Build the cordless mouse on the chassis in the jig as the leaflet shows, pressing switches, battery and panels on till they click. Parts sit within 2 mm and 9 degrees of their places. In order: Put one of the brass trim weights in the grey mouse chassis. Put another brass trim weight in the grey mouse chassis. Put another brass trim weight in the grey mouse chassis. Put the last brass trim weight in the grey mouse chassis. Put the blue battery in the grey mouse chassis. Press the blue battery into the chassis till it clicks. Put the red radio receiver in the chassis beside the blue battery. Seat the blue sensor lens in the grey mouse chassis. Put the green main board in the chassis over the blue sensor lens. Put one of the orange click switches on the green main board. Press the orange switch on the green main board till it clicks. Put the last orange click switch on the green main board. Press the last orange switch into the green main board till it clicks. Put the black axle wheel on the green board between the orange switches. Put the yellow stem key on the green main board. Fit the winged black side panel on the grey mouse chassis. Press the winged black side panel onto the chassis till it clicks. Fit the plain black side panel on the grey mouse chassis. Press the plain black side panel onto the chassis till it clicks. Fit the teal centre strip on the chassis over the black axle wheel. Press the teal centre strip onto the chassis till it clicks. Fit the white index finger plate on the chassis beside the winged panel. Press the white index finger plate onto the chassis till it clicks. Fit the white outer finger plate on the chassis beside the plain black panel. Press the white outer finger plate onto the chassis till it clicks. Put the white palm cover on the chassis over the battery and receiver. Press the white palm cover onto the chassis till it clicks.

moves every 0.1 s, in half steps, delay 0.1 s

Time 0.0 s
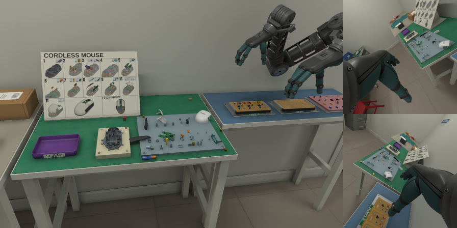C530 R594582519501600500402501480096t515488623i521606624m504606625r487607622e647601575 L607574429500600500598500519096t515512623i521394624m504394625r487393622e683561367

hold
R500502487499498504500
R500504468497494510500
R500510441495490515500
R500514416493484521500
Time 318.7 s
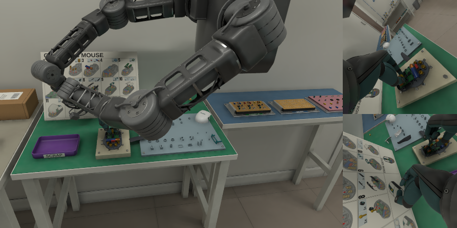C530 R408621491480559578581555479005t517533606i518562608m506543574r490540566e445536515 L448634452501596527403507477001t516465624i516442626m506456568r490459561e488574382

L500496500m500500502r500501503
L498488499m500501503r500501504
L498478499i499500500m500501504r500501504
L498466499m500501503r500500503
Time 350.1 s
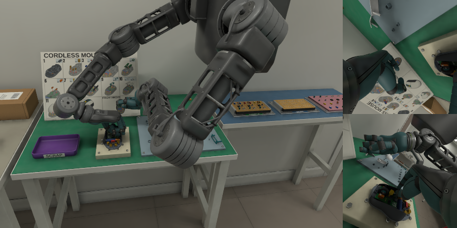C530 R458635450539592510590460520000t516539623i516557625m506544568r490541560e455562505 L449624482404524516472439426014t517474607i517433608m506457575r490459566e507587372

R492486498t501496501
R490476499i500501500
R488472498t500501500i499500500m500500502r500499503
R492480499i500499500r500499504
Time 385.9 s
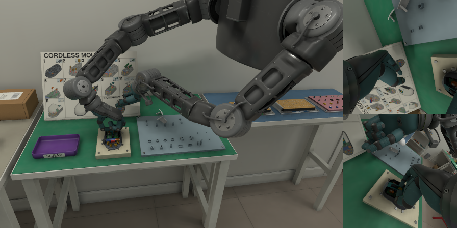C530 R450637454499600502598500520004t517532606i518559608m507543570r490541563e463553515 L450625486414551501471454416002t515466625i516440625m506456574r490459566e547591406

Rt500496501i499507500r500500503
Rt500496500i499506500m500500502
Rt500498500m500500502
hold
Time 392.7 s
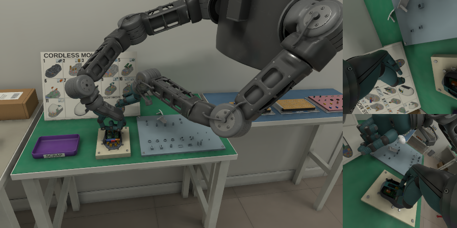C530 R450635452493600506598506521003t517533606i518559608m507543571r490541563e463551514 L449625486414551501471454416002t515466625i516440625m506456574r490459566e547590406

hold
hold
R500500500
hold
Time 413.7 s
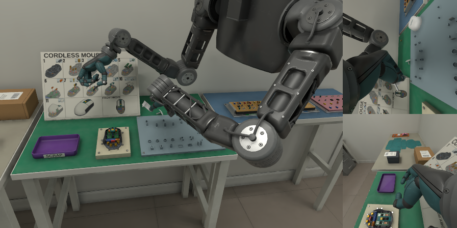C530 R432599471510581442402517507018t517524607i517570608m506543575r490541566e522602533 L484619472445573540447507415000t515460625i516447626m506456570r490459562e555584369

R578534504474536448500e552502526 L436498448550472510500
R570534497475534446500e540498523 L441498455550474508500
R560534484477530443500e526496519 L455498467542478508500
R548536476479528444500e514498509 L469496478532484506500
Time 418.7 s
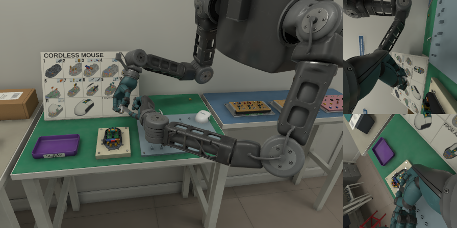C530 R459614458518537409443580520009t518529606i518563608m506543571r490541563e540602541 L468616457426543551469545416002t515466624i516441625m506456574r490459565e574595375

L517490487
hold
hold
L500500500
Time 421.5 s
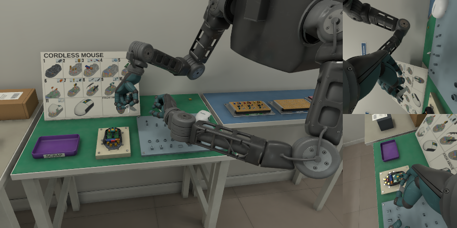C530 R464613457530576442416550523009t518529606i518563608m506543571r490541563e527598543 L487613456426543551469545416002t515465624i516441625m506456574r490459566e593595374

R445518475537452512500
R450530475536452506500
R454542475537452502500
R462558478536452499500
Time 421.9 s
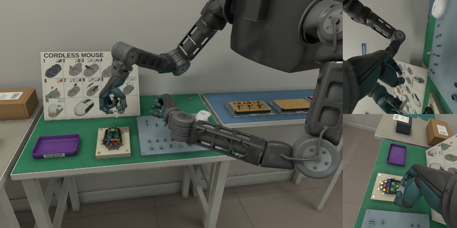C530 R455616454536589472408539508009t518529606i518563608m506543571r490541563e509590536 L487613457426543551469545416002t515465624i516441625m506456574r490459566e593595374

R471566482534452495500
R483566489528460494500
R491554492520470494500
R498532496511484498500
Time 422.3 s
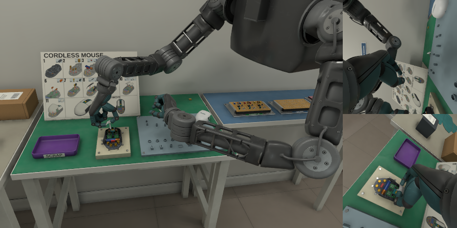C530 R448628451542591507410542487009t518529606i518563608m506543571r490541563e500585525 L487613456426543551469545416002t515465624i516441625m506456574r490459566e593595374

R501512498i500498500
Rm500501499
Rt500504501i500496501m500500504r500500503
Rt500505500i501496500m500500504
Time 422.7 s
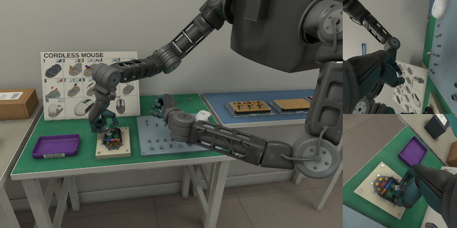C530 R447634451542589518413545481008t518529606i518561607m506543570r490541563e499584523 L487613456426543551469545416002t515465624i516441625m506456574r490459566e593595374

Ri501495500
Rt500504500i501495500
Rt499491500i498513500
Rt499489501
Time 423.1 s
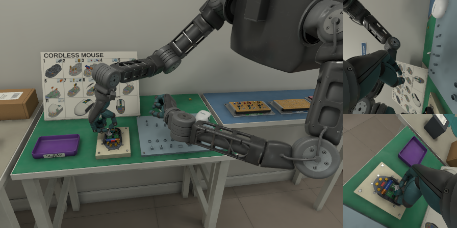C530 R447634451542589517413545481000t518534606i519556608m506543574r490541565e499584523 L487613456426543551469545416002t515465624i516441625m506456574r490459566e593595374

hold
Rt500496500
hold
hold
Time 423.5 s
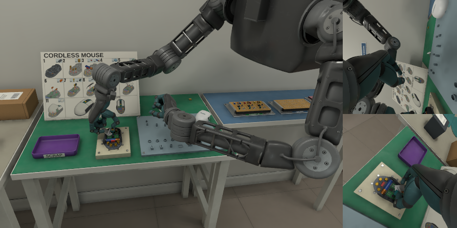C530 R447634451542589517413545481017t517524607i517569608m506543574r490541565e499584523 L487613456426543551469545416002t515465624i516441625m506456574r490459566e593595374

R498496499
R494488498
R489478498
R485470498
R485468498
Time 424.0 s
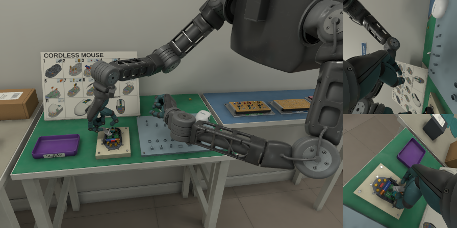C530 R446631451542589517413545481018t517524607i517570608m506543574r490541565e498583523 L487613456426543551469545416002t515465624i516441625m506456574r490459566e593595374

R490480496
hold
R500500500
hold
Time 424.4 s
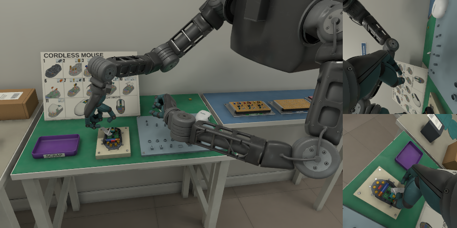C530 R444628450542589517413545481018t517524607i517570608m506543574r490541565e497582522 L487613456426543551469545416002t515465624i516441625m506456574r490459566e593595374

hold
hold
R491498499504486490500i500499500
R481498497507470481500
R464502496508458472500
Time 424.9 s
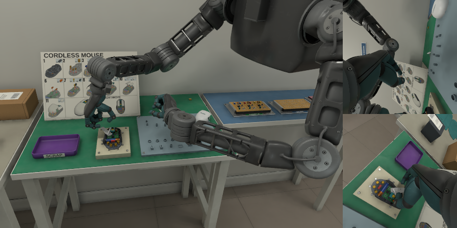C530 R444628451543588519414547479018t517524607i517570608m506543574r490541565e496581521 L488613457426543551469545416002t515465624i516441625m506456574r490459566e593595374

R458514499509454468500
R471520505509460468500
R488518504506470475500
R500514504502484485500
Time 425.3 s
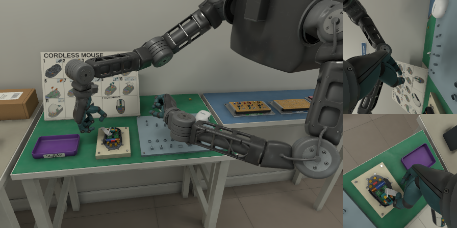C530 R437629451553576538436565460017t517524607i517569608m506543574r490541566e489571508 L487612456426543551469545416002t515465624i516441625m506456574r490459566e593595374

hold
hold
hold
hold
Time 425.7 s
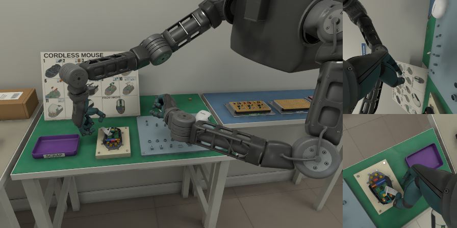C530 R437630452555572543443569456017t517524607i517569608m506543574r490541566e488568504 L487613457426543551469545416002t515465624i516441625m506456574r490459566e593595374

R493490496 L491496499496496483500t500496500i500503500
R482478491 L479494499491492466500
R460458496 L452488493485488453500i500503500
R442446513 L424488489482486443500t500496500i500504500
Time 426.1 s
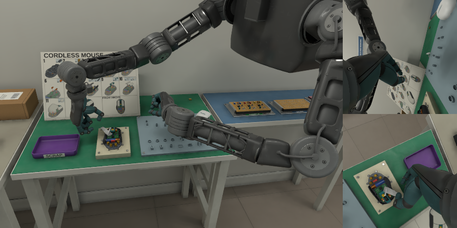C530 R435628451555572543443569456017t517524607i517569608m506543574r490541566e487566502 L485612456432556547478546414000t515462624i516443625m506456574r490459566e589592371

R437452547 L399490488479482439500
R443468571 L384496488478480438500t500497500i500504500
R458482570 L380508488477478440500t500497500i501504500e362416545
R469484552 L384516488474476443500t500497499i500504499m500500499r500500499e371416569
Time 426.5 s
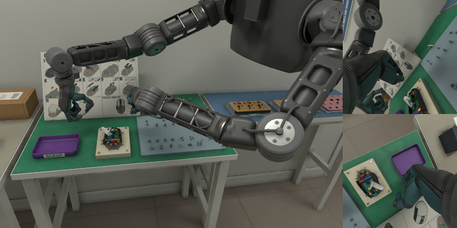C530 R423619461555572543443569456017t517524607i517569608m506543574r490541566e483558502 L465612453456585530506536407000t515460624i516446626m506456574r490459566e565578369

R482488524 L403526488475476451500t501496499i501504499m500500497r500500497
L427536492476478456500i501504499
R502502501 L448546496477482462500m500500497r500500497e429440597
L466546497478484467500t500496499m500500498r500500498e444444595
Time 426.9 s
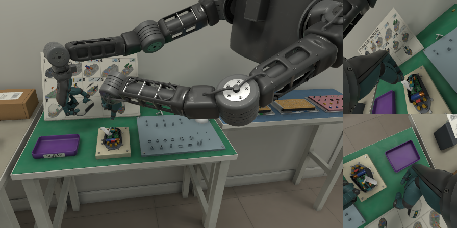C530 R420618465555572543443569456017t517524607i517569608m506543574r490541566e481556504 L448619451486598511529515406000t515459624i517447626m506456571r490459564e542564385

L478536498482486477500e464458579
L492522497m500500499e484480544
Lr500500499e494496513
hold
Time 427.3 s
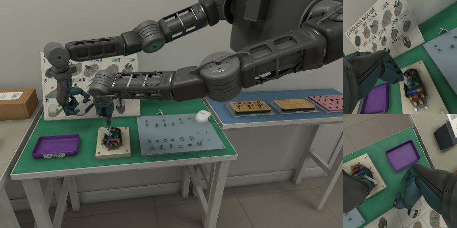C530 R420618466555572543443569456017t517524607i517569608m506543574r490541566e481556504 L445625450499600501537501407000t515459624i517447626m506456570r490459562e534555401

hold
L499500502500500500500
R500500500
L502502501497502501500
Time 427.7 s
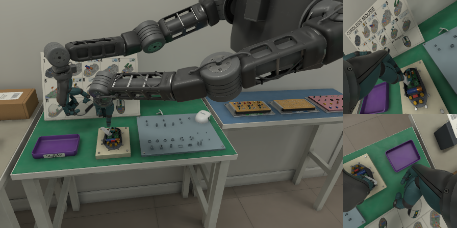C530 R420618465555572543443569456017t517524607i517569608m506543574r490541566e481556504 L445625450499600501537501407000t515459624i517447626m506456569r490459561e534555401

L504510505490504501500
L505518508486506503500
L503524507490506501500
L503524499
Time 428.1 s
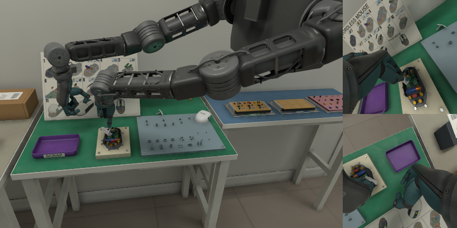C530 R420618465555572543443569456017t517524607i517569608m506543574r490541566e481556504 L446627451498600495534496406000t515459624i517447626m506456569r490459561e534555403

hold
L501506498i500503499
Lt501497499
hold
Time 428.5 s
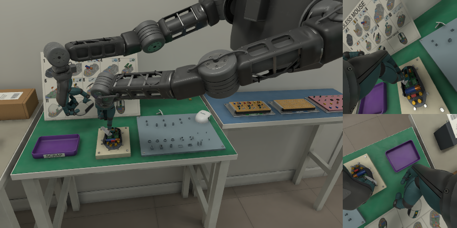C530 R420618465555572543443569456017t517524607i517569608m506543574r490541566e481556504 L446629451498600494534495406000t515457624i517448626m506456569r490459561e533555406

hold
L502506497
L502508497
L502510497
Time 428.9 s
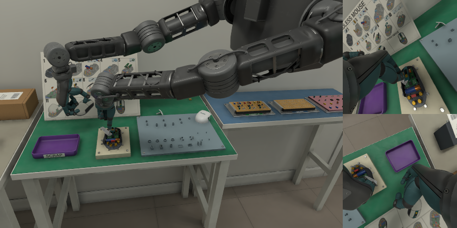C530 R420618465555572543443569456017t517524607i517569608m506543574r490541566e481556504 L446629451498600494534495406000t515457624i517448626m506456569r490459561e533555406

L503500499
hold
L502502497
hold
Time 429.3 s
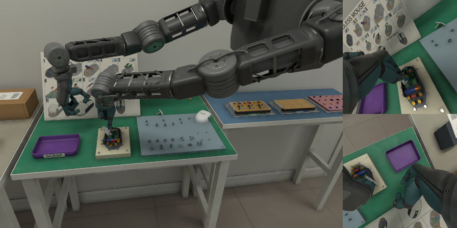C530 R420618465555572543443569456017t517524607i517569608m506543574r490541566e481556504 L446629451498600494534495406000t515456624i517448626m506456569r490459561e533555406

L501502498
hold
hold
L498502496
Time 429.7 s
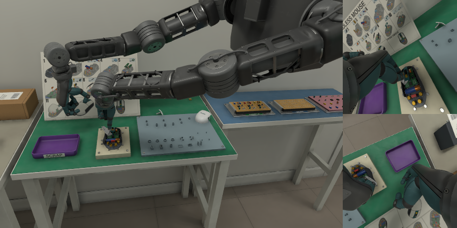C530 R420618465555572543443569456017t517524607i517569608m506543574r490541566e481556504 L446629451498600494534495406000t515456624i517449626m506456569r490459561e533555406

L490502496
L482502498
L486502500
L492498502499500502500
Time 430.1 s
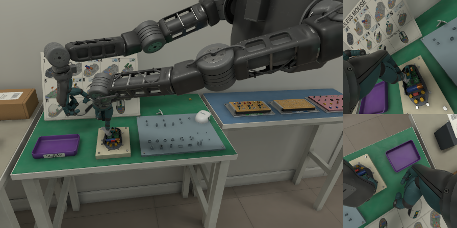C530 R420618465555572543443569456017t517524607i517569608m506543574r490541566e481556504 L444630451499600494534495406000t515457624i517448626m506456569r490459561e532553413

hold
L498498496
hold
hold
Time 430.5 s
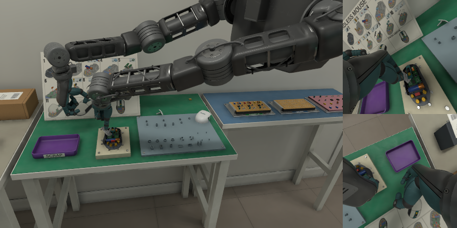C530 R420618465555572543443569456017t517524607i517569608m506543574r490541566e481556504 L443629451498600493534495406000t514458624i516447626m506456569r490459561e532551417

L500494500t501497499
L498488499t501501500i500500499m500500501r500500501
L498478499t501508501i499493500m500500503r500500503
L499470502t501512500i499489499m500500505r500501505
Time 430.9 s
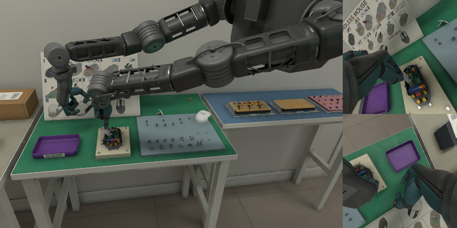C530 R420618465555572543443569456017t517524607i517569608m506543574r490541566e481556504 L443628451498600493534494406000t514459624i516447626m506456570r490459562e532551415

L500470500i499490500
L500476500r500500502
L500486500
hold
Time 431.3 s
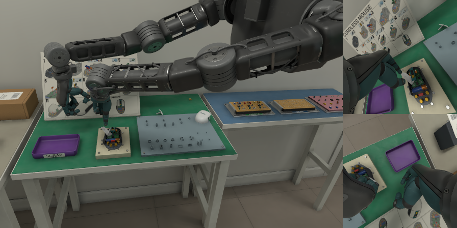C530 R420618465555572543443569456017t517524607i517569608m506543574r490541566e481556504 L442623451498600493534494406008t515470624i516437625m506456574r490460566e532551408

hold
L500500500
hold
L491496487500496504500
L473490464498488515500e504498453
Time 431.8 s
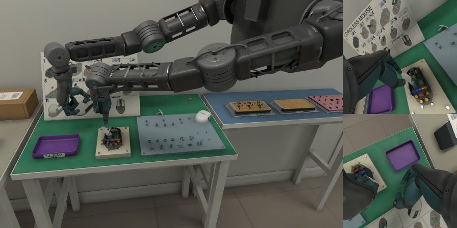C530 R420618465555572543443569456017t517524607i517569608m506543574r490541566e481556504 L442622451498600494534495406009t515470624i515436625m506456575r490460566e532551408

L454482435496478528500
L440476415494470539500
R505500496500498507500 L436474410495466544500
R513500491500494519500 L439476414498468548500
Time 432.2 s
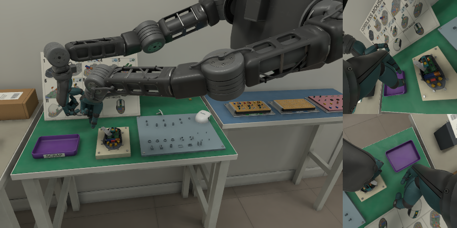C530 R420618465554572543443569456017t517524607i517569608m506543574r490541566e481556504 L432618437479597488550500413009t515470624i515436625m506456575r490460566e534551395

R529502485500490531500 L447480426500472545500
R549506472498488537500 L462486445502478534500e512498463
R566510459499488539500 L471490463501484524500
R579524453501486543500 L482494477502490515500
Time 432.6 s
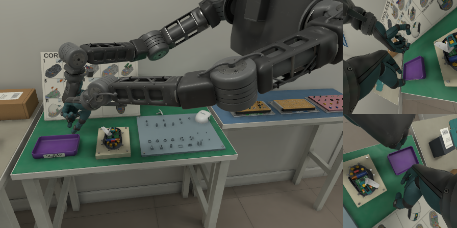C530 R426619461534582545432555451017t517524607i517569608m506543574r490541566e485567516 L421613423456588482563516424009t515470624i515436625m506456575r490460566e537552383

R588544454502484549500 L493498488500496507500
R580558468501486543500
R554556487500488533500
R523538498500492519500
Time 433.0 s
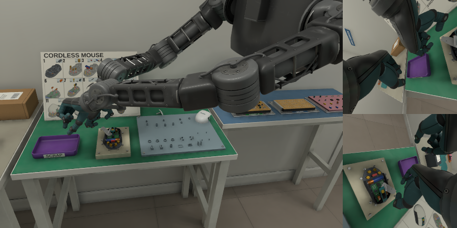C530 R441628454503588548424533445017t517524607i517569608m506543574r490541566e494579526 L420613421452586481564519426009t515470624i515436625m506456575r490460566e538552381

hold
R498502499499500502500
hold
hold
R504504500494494506500
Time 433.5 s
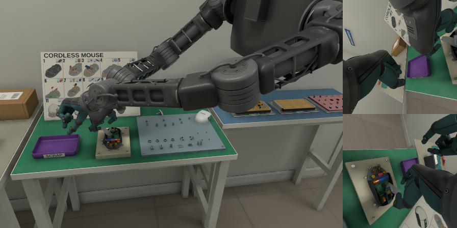C530 R442631454497588548423528443017t517524607i517569608m506543574r490541566e497582528 L420613421452586480564519426009t515470624i515436625m506456575r490460566e538552381

R508506503486488510500
R513514506484486514500
R513520506484486514500
R509524501
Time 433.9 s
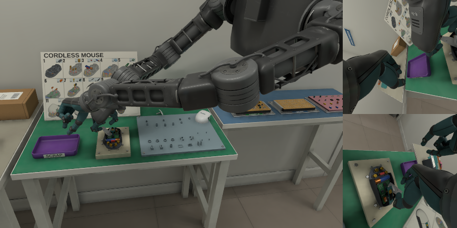C530 R443633454489591541425520436017t517524607i517569608m506543574r490541566e499583534 L420613421452586481564519426009t515470624i515436625m506456575r490460566e538552381

R503522502495496504500
R500514500
hold
hold
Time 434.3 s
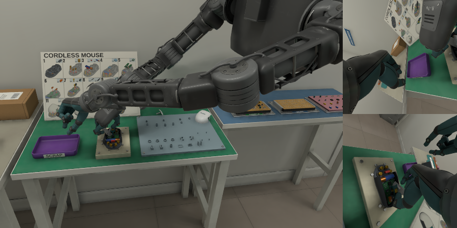C530 R444637454483592536428513432017t517524607i517569608m506543574r490541566e501584538 L420613421452586480564519426009t515470624i515436625m506456575r490460566e538552381

hold
Rt501505500i501495500
hold
Ri501495500
